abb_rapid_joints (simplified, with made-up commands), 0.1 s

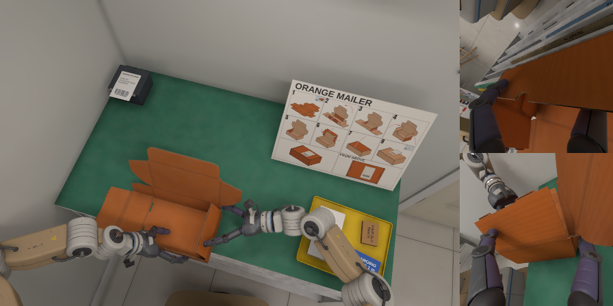R joints 54 23 -59 75 -52 23 154, 420 19 890, -6 94 -32, 87 -11 -49, 126, tips 0 -74 146, 0 78 145. L joints 80 51 -100 120 -40 -9 18, 357 135 837, 16 -57 -80, 69 65 -32, 97, tips 0 57 146, 0 -57 146. Torso joints 465. Base. Camera 205 -45 1896, 41 4 -91, 10 -100 0
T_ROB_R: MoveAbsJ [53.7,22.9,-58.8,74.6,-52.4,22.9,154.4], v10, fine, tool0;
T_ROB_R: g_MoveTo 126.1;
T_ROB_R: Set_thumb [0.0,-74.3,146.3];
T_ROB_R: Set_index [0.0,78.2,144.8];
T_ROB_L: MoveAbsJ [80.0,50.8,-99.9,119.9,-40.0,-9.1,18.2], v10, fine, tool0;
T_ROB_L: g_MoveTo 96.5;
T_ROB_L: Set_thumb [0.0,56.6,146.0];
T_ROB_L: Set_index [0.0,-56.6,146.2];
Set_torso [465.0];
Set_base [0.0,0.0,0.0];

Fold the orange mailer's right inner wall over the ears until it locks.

T_ROB_R: MoveAbsJ [47.2,24.8,-55.5,88.3,-46.5,5.4,161.3], v600, fine, tool0;
T_ROB_R: g_MoveTo 116.3;
T_ROB_R: Set_thumb [0.0,-66.3,149.3];
T_ROB_R: Set_index [0.0,63.2,149.8];
T_ROB_L: MoveAbsJ [78.7,50.6,-100.2,117.8,-39.0,-6.7,17.8], v100, fine, tool0;
T_ROB_L: g_MoveTo 96.4;
T_ROB_L: Set_thumb [0.0,57.7,145.6];
T_ROB_L: Set_index [0.0,-55.4,146.3];
Set_torso [466.1];
Set_base [0.0,-0.1,0.0];
